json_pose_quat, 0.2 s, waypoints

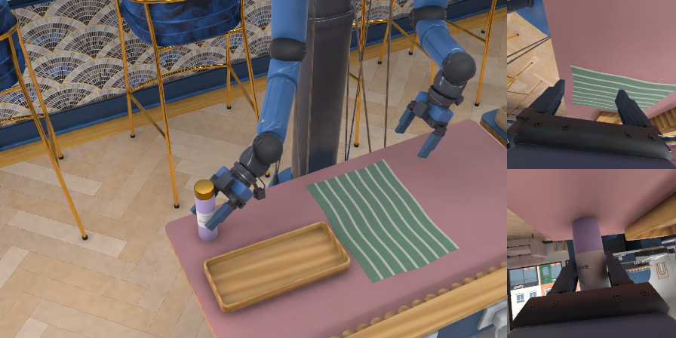R 398 -570 68, 25 -83 -50, 96 28 0, 50. L 385 6 106, 2 -42 -91, 100 3 0, 94. Base. Camera 1365 -815 1201, -67 26 -70, 37 93 -1
{"right": {"position": [0.398, -0.570, 0.068], "rotation": [0.402, 0.517, 0.693, -0.302], "gripper": 0.050}, "left": {"position": [0.385, 0.006, 0.106], "rotation": [0.158, 0.678, 0.702, -0.150], "gripper": 0.094}, "base": [0.000, 0.000, 0.000]}

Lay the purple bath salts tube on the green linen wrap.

{"right": {"position": [0.398, -0.565, 0.090], "rotation": [0.381, 0.532, 0.702, -0.282], "gripper": 0.041}}
